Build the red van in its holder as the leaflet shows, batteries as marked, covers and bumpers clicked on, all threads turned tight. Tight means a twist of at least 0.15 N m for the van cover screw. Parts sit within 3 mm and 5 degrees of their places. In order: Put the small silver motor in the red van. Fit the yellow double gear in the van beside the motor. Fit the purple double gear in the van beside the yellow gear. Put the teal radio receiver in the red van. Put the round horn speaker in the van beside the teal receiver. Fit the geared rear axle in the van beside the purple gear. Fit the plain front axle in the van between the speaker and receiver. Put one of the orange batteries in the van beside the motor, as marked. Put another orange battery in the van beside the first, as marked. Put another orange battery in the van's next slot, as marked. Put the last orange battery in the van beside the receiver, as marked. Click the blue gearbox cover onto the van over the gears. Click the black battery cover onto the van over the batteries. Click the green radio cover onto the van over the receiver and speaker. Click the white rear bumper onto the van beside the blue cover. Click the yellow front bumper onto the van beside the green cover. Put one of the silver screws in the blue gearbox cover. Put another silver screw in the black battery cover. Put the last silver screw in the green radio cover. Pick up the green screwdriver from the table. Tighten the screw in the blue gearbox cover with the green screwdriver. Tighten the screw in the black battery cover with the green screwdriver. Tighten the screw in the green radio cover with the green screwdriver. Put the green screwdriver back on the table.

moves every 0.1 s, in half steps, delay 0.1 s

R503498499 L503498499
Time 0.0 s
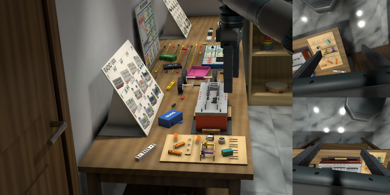C522 R630605664500600500468500405128e704532706 L554614560500600500468500405128e582559481

hold
R504498501
R504496506499502502500
R505494510499504502500
R507492515499506502500
R508492520501508503500e518502504
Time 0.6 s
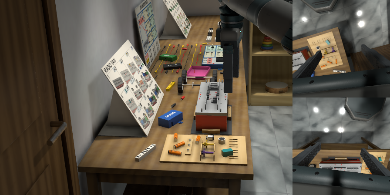C522 R630605665499600499467499406128e705532707 L554614560500600500468500405128e582559481

R511490523500508504500e526502505
R513490528498510506500e532504506
R515488533498512506500e537508509
R518488539498514506500e541512511
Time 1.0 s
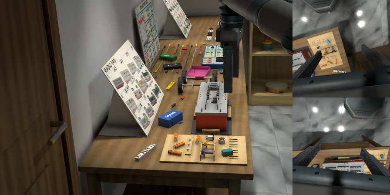C522 R632604669497600499463498407128e710533708 L554614560500600500468500405128e582559481

R519488541498514506500e543516512
R523490543497514508500e546520513
R524490545495516507500e550522514
R528490546495516507500e554526516
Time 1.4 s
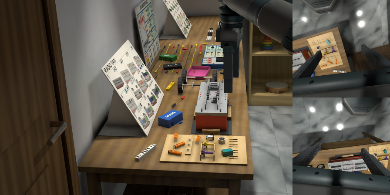C522 R634602675494600498456495410128e718536710 L554614560500600500468500405128e582560481

R529492549493518508500e554530516
R531494550493518508500e556534516
R531498550493518508500e557540519
R531502548491518507500e555544518
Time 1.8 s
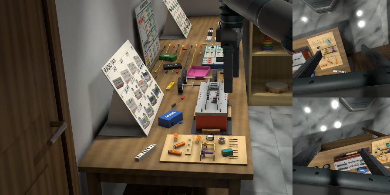C522 R639601685488599494447489416128e729541713 L554614560500600500468500405128e582560481

R532506546490516509500e555550518
R531508543488516508500e553554518
R529514543486518508500e549558518
R527520542485520507500e542562518
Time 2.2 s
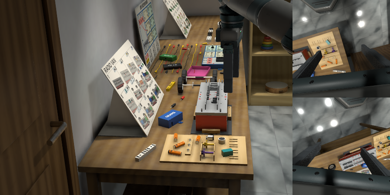C522 R644602693482598489439480423128e739551716 L554614560500600500468500405128e582559481

R523526541485522505500e538564518
R522530538484524503500e532566518
R517534534482524502500e525568518
R513538528482524502500e519570518
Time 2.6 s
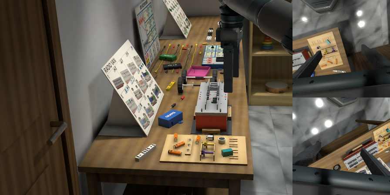C522 R649606701476596483431471434128e747563720 L554614560500600500468500405128e582560481

R508544524482522502500e513572518
R502546518481520499500e504572518
R496548511481518499500e496570518
R490550505482516497500e484574520
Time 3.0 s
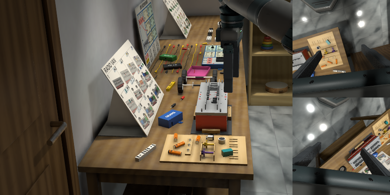C522 R650614706472593475424463448128e750576723 L554614560500600500468500405128e582560481

R484550498482514497500e478574520
R479550492482512496500e469574520
R473548488482510496500e457574523
R466546481483508494500
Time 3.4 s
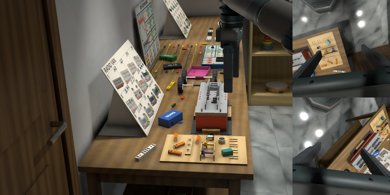C522 R647623707470590467419458460128e748588726 L554614560500600500468500405128e582560481

R458542474485504494500
R454540470488502493500e434562518 Le499500504
R451536465490502492500e429552519
R450530462493502491500e424538515
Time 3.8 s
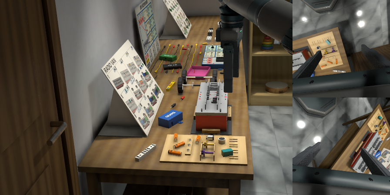C522 R640631703472587459416457466128e739600729 L554614560500600500468500405128e582559481

R445528458493500489500e420534513
R446524461495500490500e416524509
R447520459498500489500e416516507
R450516458502500490500e421504505
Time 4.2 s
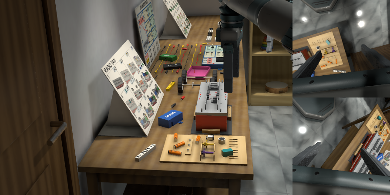C522 R631636697478587455413461469128e727605731 L554614560500600500468500405128e582559481

R451512460504500489500e420500502
R453508461506500489500e421488501
R454504462509500488500e422482499
R458502465510500489500e420476496
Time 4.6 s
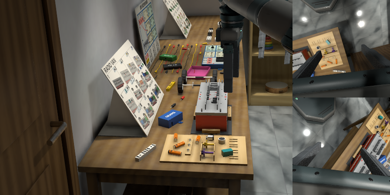C522 R622639691484588456411468468128e713606732 L554614560500600500468500405128e582559481

R459498468512500490500e424474493 Le497504503
R462496471514500490500e429468491 Le497504501
R464492476515500493500e433462490 Le496502505
R469492480516502491500e438458488
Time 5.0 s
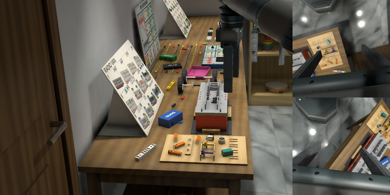C522 R615639686490592461409475467128e700601731 L554614560500600500468500405128e582560481

R472490483517502494500e439458486
R473488486517502494500e448452485
R474486490519502494500e451452484
R477484494519504494500e453454483
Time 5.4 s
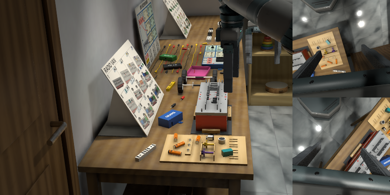C522 R609638683495596471408484465128e691593729 L554614560500600500468500405128e582559481

R480482497519506494500e458452482
R484482498518506496500e464452482
R485484501516504497500e468454482
R487482501516504497500e472460483
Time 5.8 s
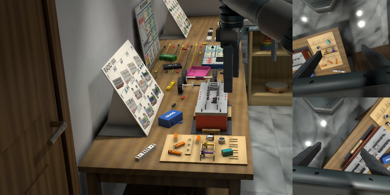C522 R605636682498598482406492466128e684585727 L554614560500600500468500405128e582560481

R489482502516504497500e474462484
R490482505516506497500e478466485
R492484505513504499500e480470486
R494486504511504498500e485474488
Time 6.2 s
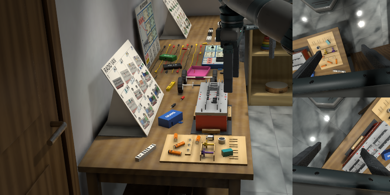C522 R603633683499600491405496468128e680578724 L554614560500600500468500405128e582559481

R496486505511504500500e489476490
R497488503509504499500e489478490
R499490504506502500500e489480490
R499492502504502500500
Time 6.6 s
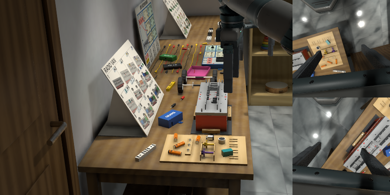C522 R601631684500600498404499471128e678573722 L554614560500600500468500405128e582560481

hold
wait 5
R503496497
hold
hold
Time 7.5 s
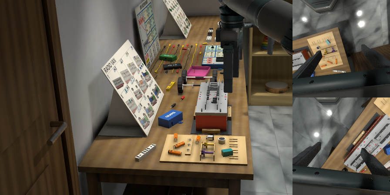C522 R601630684500600500404500471128e678572721 L554614560500600500468500405128e582560481

hold
hold
B501497501
B502492504
B504485507
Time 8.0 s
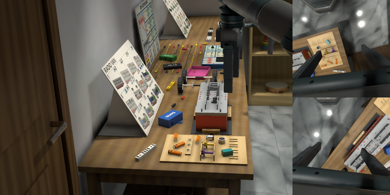C522 R601630684500600500404500471128e678571722 L554614560500600500468500405128e582560481

B505478509
B507471512
B509465515
B511459518
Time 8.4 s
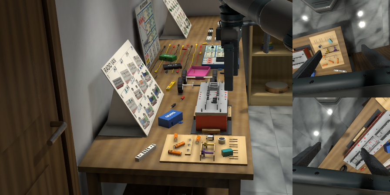C522 R598630691500600500405500468128e674571730 L555614566500600500471500404128e585560486

B512454520
B514449523
B515445525
B516441526
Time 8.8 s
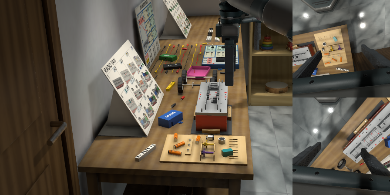C522 R591630705500600500407500462128e665571747 L556614577500600500477500403128e590560499

B517437527
B518434529
B519431530
B519430531
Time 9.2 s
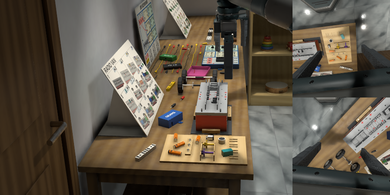C522 R581630722500600500411500455128e652571770 L556614592500600500486500401128e597560517

B520429532
B520428532
B520428531
B519429531
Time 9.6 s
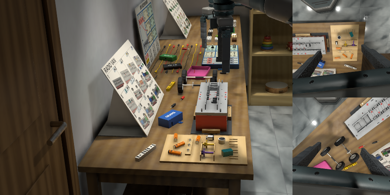C522 R568630741500600500415500447128e634571795 L555614609500600500495500400128e603560537

B519431531
B518433530
B518435528
B517438527
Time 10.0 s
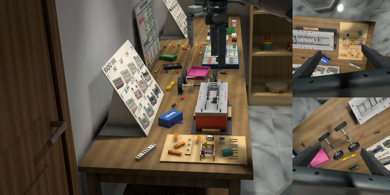C522 R555630756500600500420500440128e614571817 L553614623500600500503500400128e607560558

B516442526
B514447523
B513452521
B511457519
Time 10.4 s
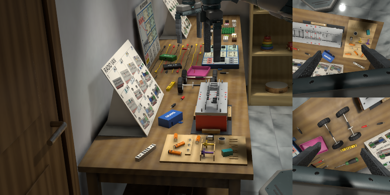C522 R541630771500600500425500434128e596571835 L550614639500600500511500401128e609560576

B510462517
B508468514
B507474511
B505481508
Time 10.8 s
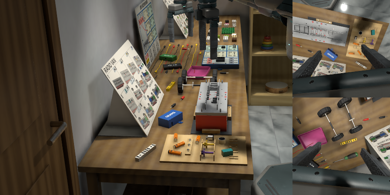C522 R532630778500600500429500430128e583571846 L547614647500600500516500401128e609560588

B503487506
hold
hold
hold
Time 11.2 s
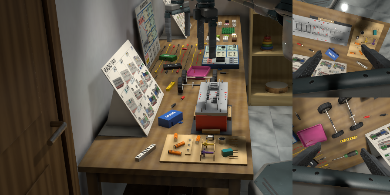C522 R529630781500600500429500429128e579571850 L547614649500600500517500402128e610560592

hold
hold
hold
hold
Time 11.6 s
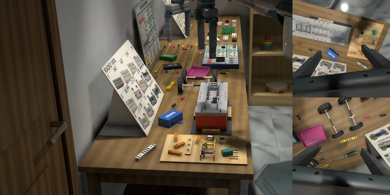C522 R529630780500600500429500429128e579571849 L547614649500600500517500401128e609560592

hold
L503520486500502500500
L500546470500506500485
L501578451500510500500
L500596438500512500460
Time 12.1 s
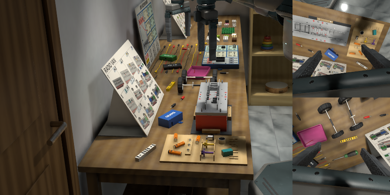C522 R530630780500600500429500429128e579571850 L547617647500600500516500401122e610562591

L500608432500514500463e520564456
L500612430500514500461e522564459
L500614432499514502500e520564463
L500614432499514502492e519564466
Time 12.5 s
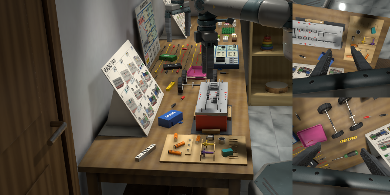C522 R529630780500600500429500429128e579572850 L546635636501600500508500400046e613572583

L501616434499514502500e520562469
L500616436500514500500
L500614442500512500500
L499610451499510502500
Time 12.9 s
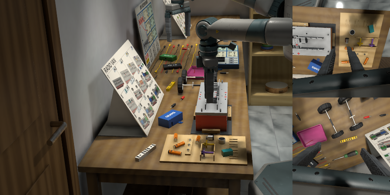C522 R530630780500600500429500429128e579571850 L546655624500600500500500400038e617583578

L502592467
L503570482499504502500
L502540494
hold
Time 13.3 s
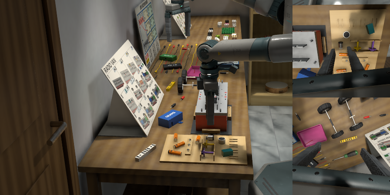C522 R529630780500600500429500429128e579571850 L545672618500600500495500400038e618592575

hold
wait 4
L504496501
hold
hold
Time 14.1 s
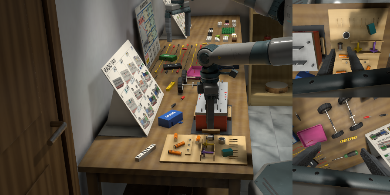C522 R529630780500600500429500429128e579571850 L545674618500600500495500400038e618593575

hold
L501514503500508500500e492502505
L500534504500514500500
L500552504500518500500
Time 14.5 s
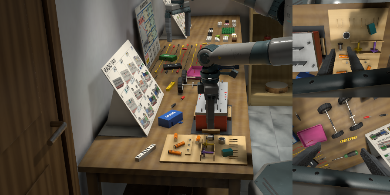C522 R530630780500600500429500429128e579571850 L545676618500600500492500400038e618593575

L500560504502518501500
L502554501
L504542501
L502522501
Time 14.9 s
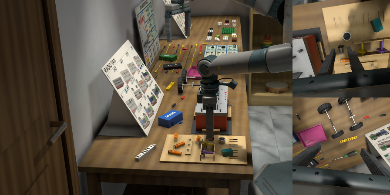C522 R529630780500600500429500429128e579571850 L545685618500600501483501401038e617597576

L502510501
hold
hold
L502498501500500500462
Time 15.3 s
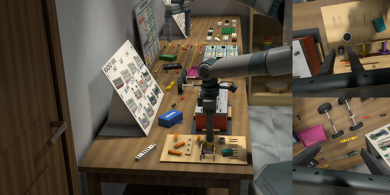C522 R530630780500600500429500429128e579571850 L545688618500600501483501401038e617599576

hold
hold
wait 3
L502472501
L502444505
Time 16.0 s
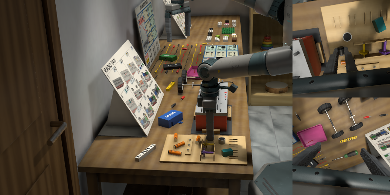C522 R529630780500600500429500429128e579571850 L545688619500600501483501401019e617599576

L505410521e499454504
L513392541
L515386568
L522390585
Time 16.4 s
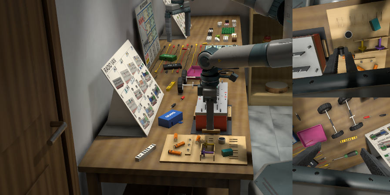C522 R530630780500600500429500429128e579572849 L546675621499600501483500401019e617593576

L524402601499502497500
L527414610e460448539
L528426619e453450547
L529440622e448456553
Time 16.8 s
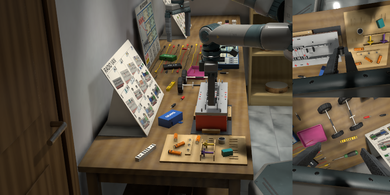C522 R529630780500600500429500429128e579572849 L550658637500600500482500402019e613584580

L530468620e445472556
L526496608502502501500e449488551
L519526575
L511542538
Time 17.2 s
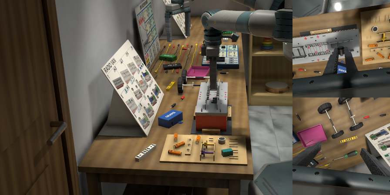C522 R530630780500600500429500429128e579571849 L554651658500600499482499402019e604577589

L505536510
hold
hold
hold
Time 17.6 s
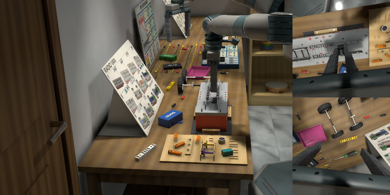C522 R529630780500600500429500429128e579571849 L555657663500600500482500402019e602580591

hold
L502500501
L504502501498500499500
L504506501
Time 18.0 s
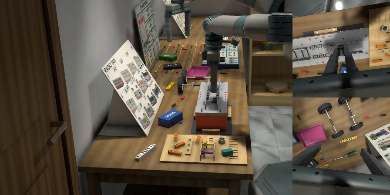C522 R529630780500600500429500429128e579571850 L555657663500600500482500402019e602580591

L504510501
L502512501
L503512499
L503512499
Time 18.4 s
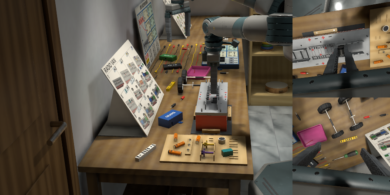C522 R529630780500600500429500429128e579571849 L556659663500600499482500402019e601581592

L503512499
L503512499
L503512499
L503512499
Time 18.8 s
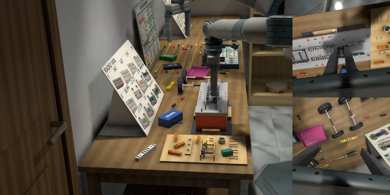C522 R529630780500600500429500429128e579571849 L556662663500600499482500402019e601582592

L503512499
L503512499
L503498499
L503490499
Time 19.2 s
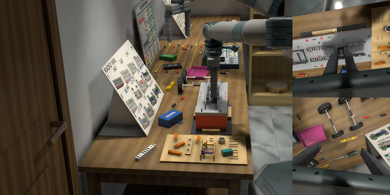C522 R529630780500600500429500429128e579571850 L556664663500600500482500402019e600584592

hold
hold
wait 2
L503494499
L503490499
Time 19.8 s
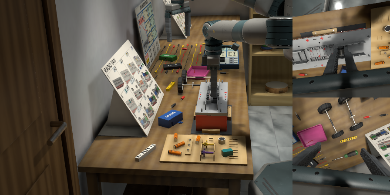C522 R529630780500600500429500429128e579571849 L556662663500600499482500402019e600583592

hold
hold
hold
L502498501
